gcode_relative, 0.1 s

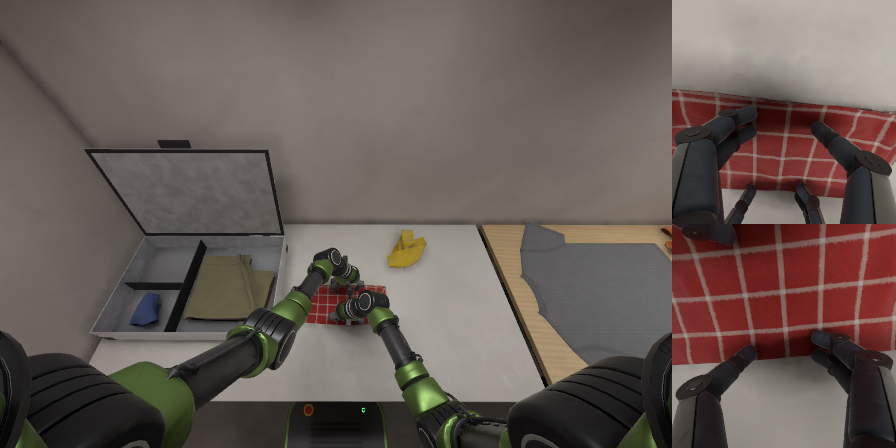R 410 -40 21, 9 0 -100, -1 -100 0, 60, tips 0 -39 145, 12 38 147, -12 38 147. L 531 -42 22, -1 0 -100, -1 -100 0, 59, tips 0 39 145, 12 -37 146, -12 -38 146. Base. Head 0 52. Camera 109 -1 989, 62 0 -79, 0 -100 0

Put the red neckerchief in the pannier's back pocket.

T1 G91 G1 X1.1 Y-0.2 Z0.6 A0.0 B0.0 C0.0 S60.3
T2 G91 G1 X0.0 Y0.0 Z0.0 A0.0 B0.3 C0.0 S59.7
